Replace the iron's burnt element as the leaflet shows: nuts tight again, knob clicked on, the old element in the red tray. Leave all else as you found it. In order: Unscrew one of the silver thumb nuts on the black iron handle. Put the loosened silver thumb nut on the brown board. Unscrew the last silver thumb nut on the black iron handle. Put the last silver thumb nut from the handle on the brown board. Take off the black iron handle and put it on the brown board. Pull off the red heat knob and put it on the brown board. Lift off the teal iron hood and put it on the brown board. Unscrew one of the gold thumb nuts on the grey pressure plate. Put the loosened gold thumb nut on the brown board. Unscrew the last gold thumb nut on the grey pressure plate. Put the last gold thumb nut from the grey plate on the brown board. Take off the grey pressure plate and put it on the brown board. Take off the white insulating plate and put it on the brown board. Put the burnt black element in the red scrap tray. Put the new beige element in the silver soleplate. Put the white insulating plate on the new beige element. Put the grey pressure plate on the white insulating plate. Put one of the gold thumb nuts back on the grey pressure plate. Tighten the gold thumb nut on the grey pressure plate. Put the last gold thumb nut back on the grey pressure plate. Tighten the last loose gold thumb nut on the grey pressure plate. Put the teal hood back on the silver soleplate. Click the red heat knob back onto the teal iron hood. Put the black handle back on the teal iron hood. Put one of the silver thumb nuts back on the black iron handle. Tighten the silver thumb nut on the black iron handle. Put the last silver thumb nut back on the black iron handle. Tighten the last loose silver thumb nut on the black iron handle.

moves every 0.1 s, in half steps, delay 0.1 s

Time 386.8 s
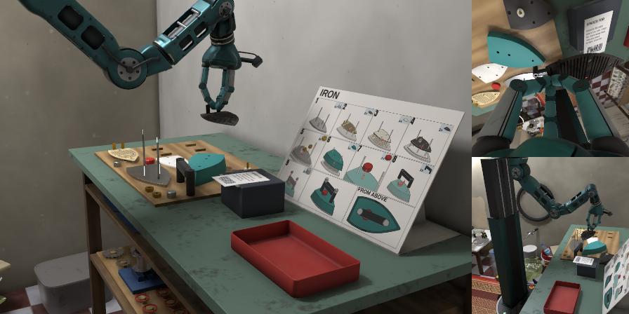C515 R492552575490598482465480409000t500493651i507504652m494503651e439528549

R566482407501506494500
R561480402501506494500
R557480401501506494500
R551480396501506492500
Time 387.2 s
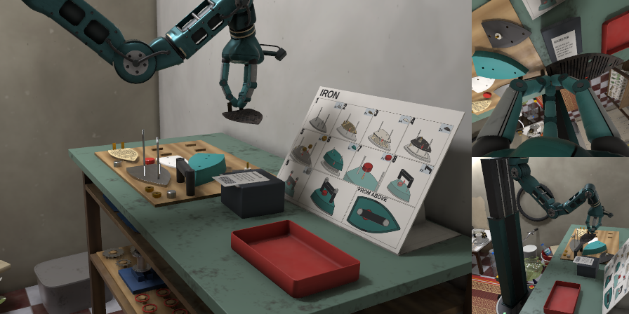C515 R505547555494598484460482410000t500493651i507504652m494503651e446523539

R546480396500506491500
R541480393499508493500
R537480392499508493500
R532482389499506493500
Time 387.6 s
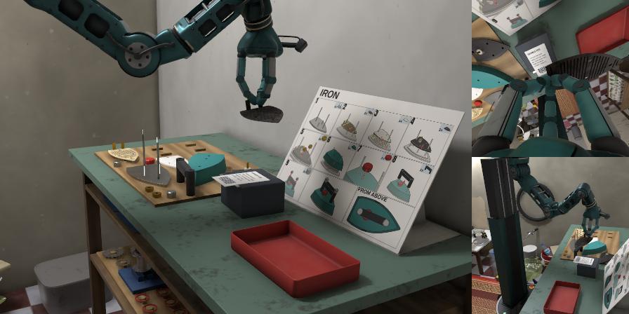C515 R515541534498599484454485412000t500493651i507504652m494503651e452519528

R527484390499504493500
R522486387498504495500
R518488385497504497500
R514492384497504501500
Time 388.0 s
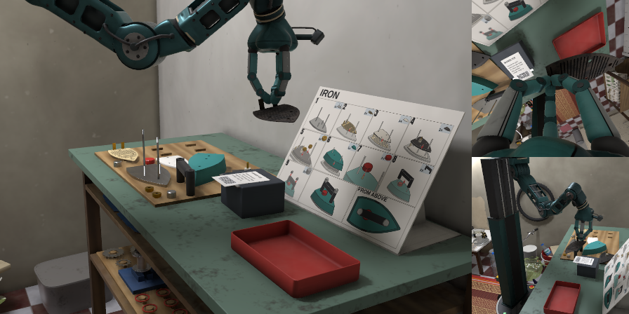C515 R520537510501599484451486414000t500493651i507504652m494503651e455514515

R511498387
R507512396499500508500t501520487i473483476m526486479
R502526407498496514500t501520487i473483476m526486479
R496542441499490522500t501520487i473483476m526486479
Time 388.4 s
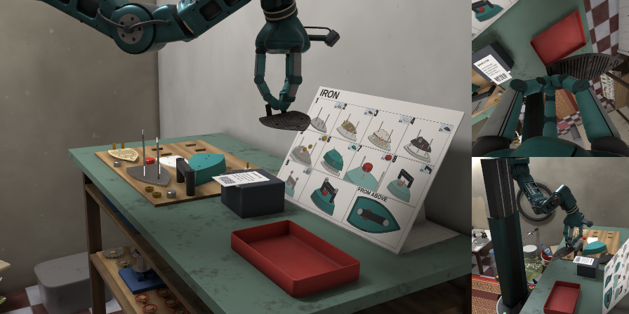C515 R522537487497598483451484415000t500493651i507504652m494503651e457505502

R491550476500488524500t501523485i470481472m529484475
R492540499499490517500t501525482i467480468m532483471
Rt501527481i466479466m533482469
Rt501525482i468480468m531483471
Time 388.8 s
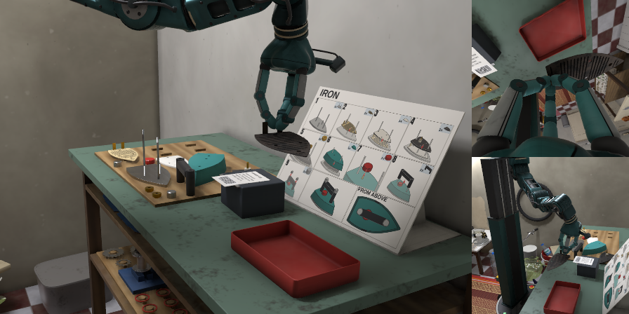C515 R520544482485597482460477411000t500494651i507504652m495503651e460494498

Rt501519488i473483477m525487480
Rt501518488i475483478m524487481
Rt501519488i475483478m524487481
R500508500t501519488i475483478m524487481
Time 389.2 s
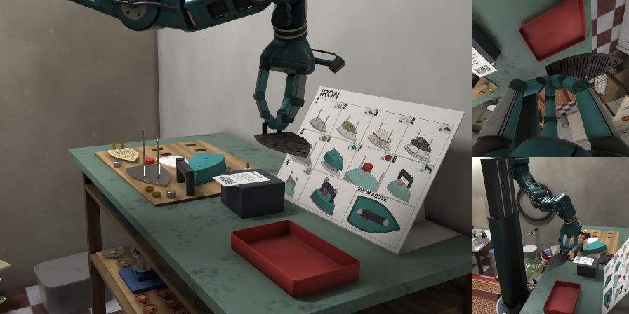C515 R520544482485597482460477411000t500493651i507504652m495503651e460494498

R500516500t501519488i475483478m524487481e500508500
R500528500t501519488i475483478m524487481e500520500
R500540500t501519488i475483478m524487481e500532500
R500550500t501519488i475483478m524487481e500540500
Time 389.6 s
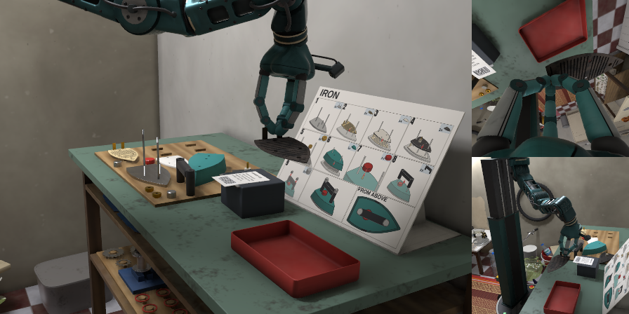C515 R520548482485597482460477411000t500493651i507504652m495503651e460496498

R500554500t501519488i475483478m524487481e500542500
R499552502t501519488i475483477m524487481e500540500
R500540500t501519488i475483477m524487481e500536500
R500540500t501519488i475483477m524487481e500536500
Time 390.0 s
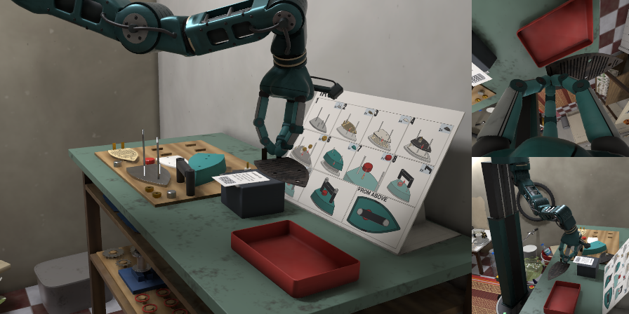C515 R520557482485597482460477411000t500493651i507504652m495503651e460505498

R500540500t501519488i475483478m524487481e500538500
R500544500t501519488i475483478m524487481e500538500
R500542500t501519488i475483478m524487481e500538500
R500542500t501519488i475483478m524487481e500538500
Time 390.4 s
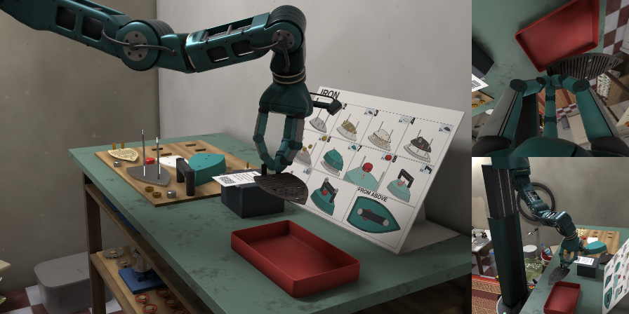C515 R520566482485597482460477411000t500493651i507504652m495503651e460514498

R499542502t501519488i475483477m524487481e500538500
R499542502t501519488i475482477m524487481e500536500
R500540500t501519489i475482478m524487482e500534500
R500540500t501519489i475482478m524487482e501534498
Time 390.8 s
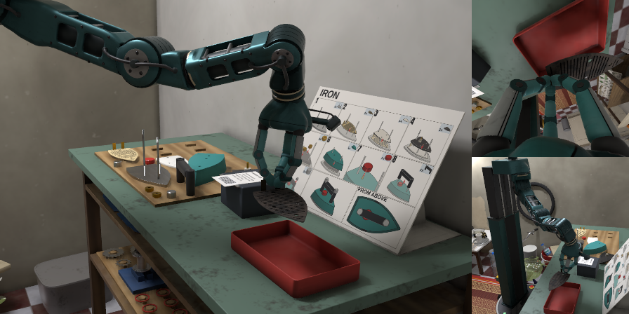C515 R520572482485597482460477411000t500493651i507504652m495503651e460520498

R500538500t501519488i475482478m524487481e501534498
R500538500t501519488i475482478m524487481e500534500
R500538500t501519488i475482478m524487481e500534500
R500540500t501519488i475482478m524487481e500536500
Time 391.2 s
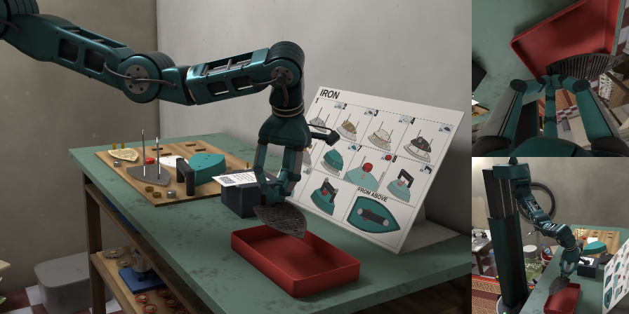C515 R520579482485597482460477411000t500493651i507504652m494503652e460527498

R500542500t501519488i475482478m524487481e500538500
R500538500t501519488i475482478m524487481e501538498
R500528500t501519488i475482478m524487481e503530499
Rt501519488i475482478m524487481e503516499
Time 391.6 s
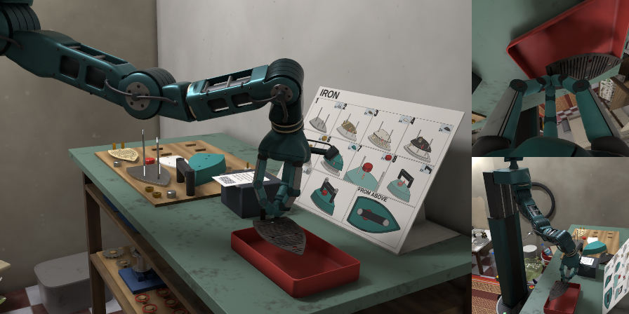C515 R520586482485597482460477411000t500493651i507504652m494503652e460535498

Rt501519488i475482478m523487481
Rt501519488i475482478
Rt501519488i475482478
Rt501519488i475482478
R499512502t501519488i475482478
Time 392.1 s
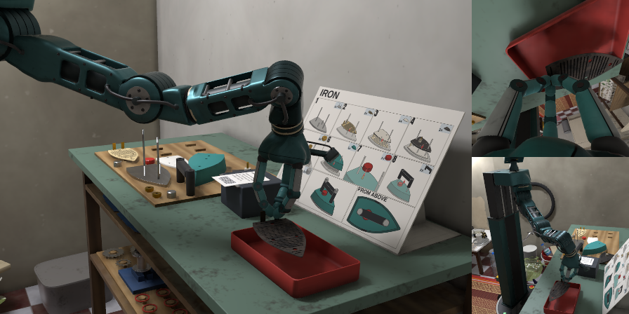C515 R520587482485597482460477411000t500493651i507504652m495503651e460537498

R501534503500498500500t501519488i475482478m523487482
R505554504t501519488i475482478
R503560503500498500500t501519488i475482478
R501552503t501522485i472480473m526485478
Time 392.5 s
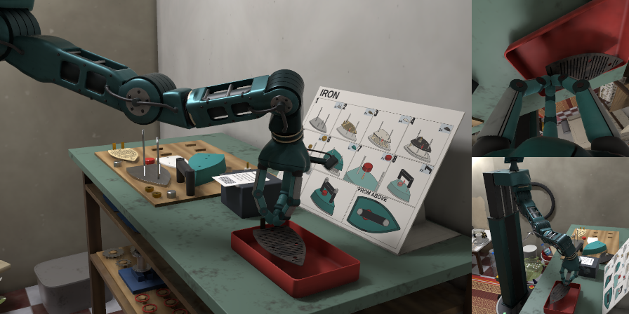C515 R521592482485597482460477411000t500493651i507504652m495503651e460537499

R500542500t501525483i469479469m529484474
R500532500t501519488i475481477m523487482
R500518500t501519488i475481477
Rt501519488i475481477
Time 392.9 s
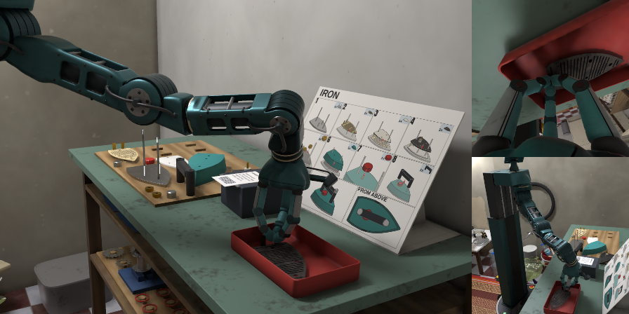C515 R521600482485597482461477411000t500493651i507504651m495503651e460538499

Rt501519488i475481477m523487482
Rt501519488i475481477m523487482
Rt501514492i482486485m517491488
Rt500504498i494496496m505497497
Rt500499500i501500500m499500500
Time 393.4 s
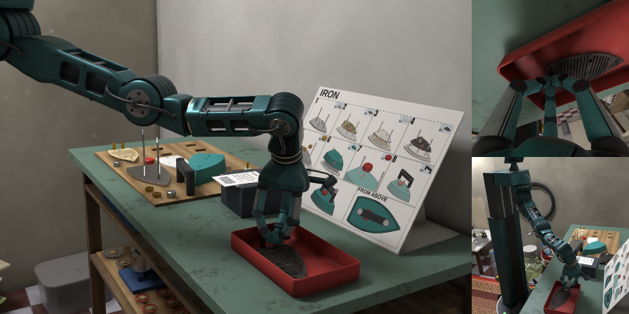C515 R521600483485597482461477411000t500493651i507504652m494503652e460538499

Rt500499500m499501500
Rt500498500i501500500m499501500
Rt500498499i501500499m498501499
Rt500496500i503502499m495503500
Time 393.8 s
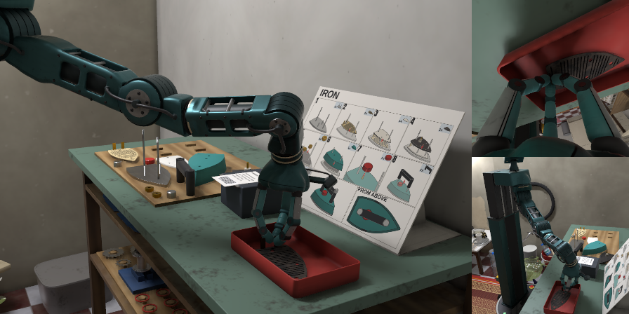C515 R521600483485597482461477411003t500490652i510506653m493504652e460538499

Rt500496500i504502499m494504500
Rt500496501i503502500
Ri502501501
Rm499500501
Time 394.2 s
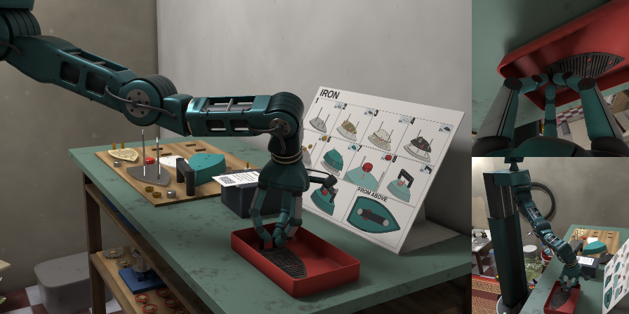C515 R521600483485597482461477411013t500486652i513507652m487507652e460538499

hold
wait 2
R500502500
R500494500e503484499
R500482500e503468499
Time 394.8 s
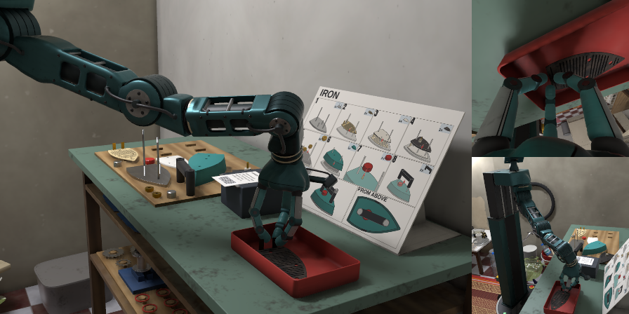C515 R521599483485597482461477411014t500485652i514508652m487508653e460537499

R500468500e500456500
R498458499e500454500
R500450500e500454500
R500452500e500458500
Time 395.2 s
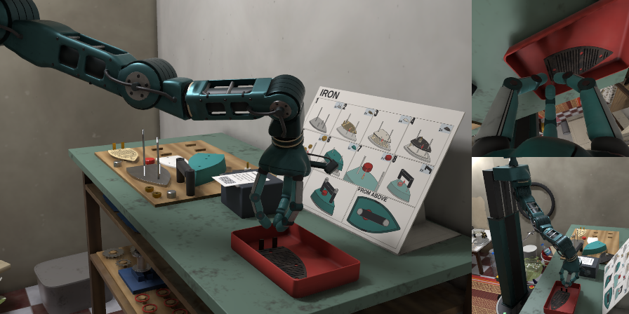C515 R521591482485597482461477411014t500485652i514508652m487508653e460530499

R499458502e500458500
R499458502e500456500
R500460500e500454500
R500460500e500454500
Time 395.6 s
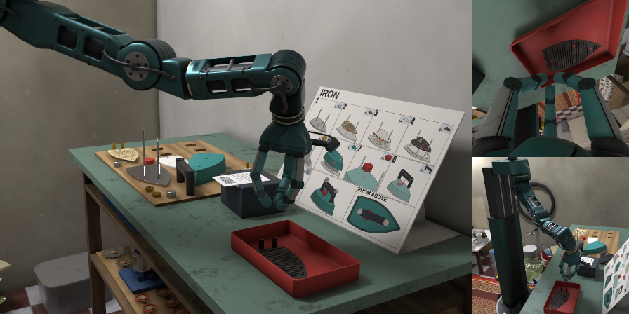C515 R521581483485597482461477411014t500485652i514508652m487508653e460521499

R500462500e500454500
R500464500e500454500
R500464500e500456500
R500462500e500456500
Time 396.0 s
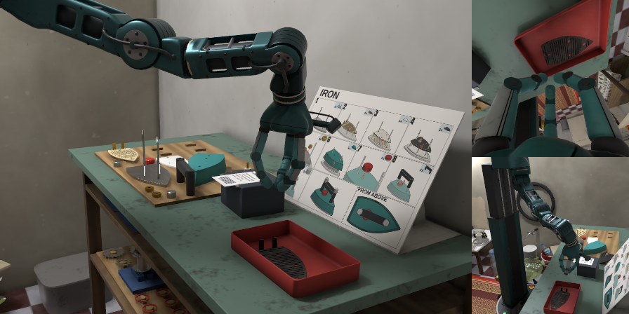C515 R521572482485597482461477411014t500485652i514508652m487508653e460512499

R500462500e500456500
R500462500e500456500
R497466501e500458500
R499474502e500454500
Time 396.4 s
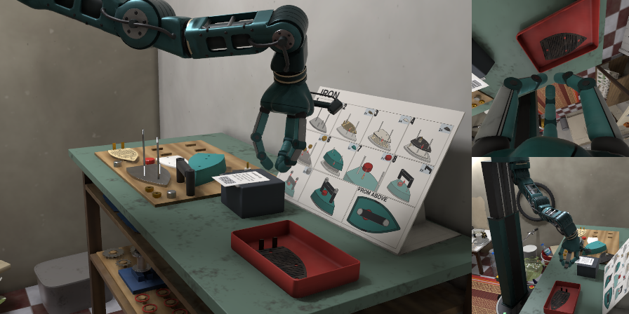C515 R521562482485597482461477411014t500485652i514508652m487508653e460503499

R500488500e500468500
hold
hold
R500504500
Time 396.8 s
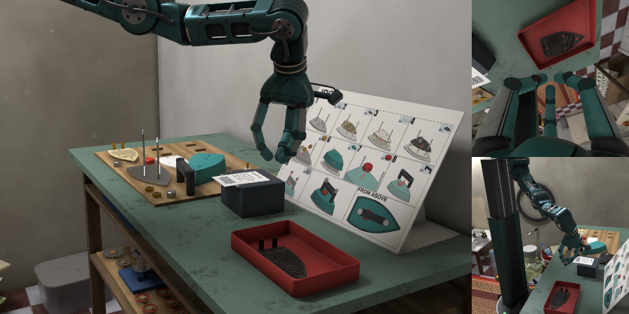C515 R521559482485597482461477411014t500485652i514508652m487508653e460497499

hold
hold
R512470497500506489500
R527432492501514478500
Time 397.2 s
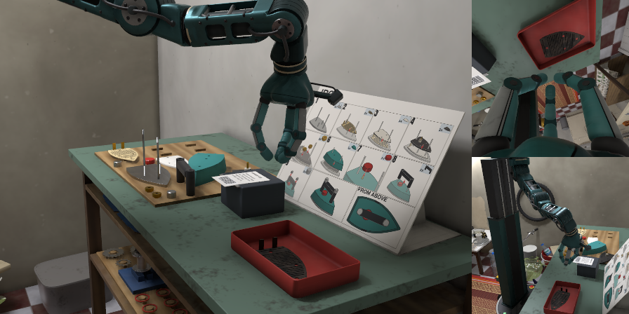C515 R521559482486597482460478411014t500485652i513508652m487508653e460497499

R526404490501516472500
R517396497502516470500
R504398515503514469500
R497408540504512471500
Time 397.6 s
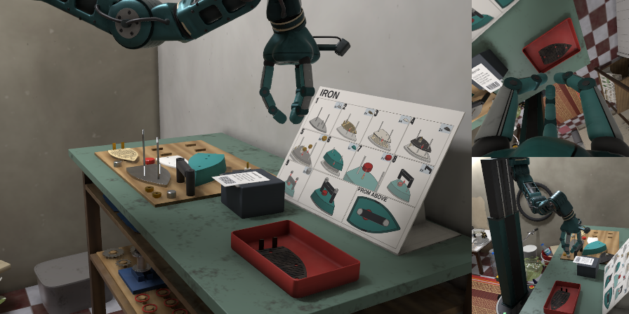C515 R526538481504599484447488416014t500485652i513508652m487508653e457502498

R496434573506506481500
R502460599507500490500
R503486615506496496500
R504500620507494499500
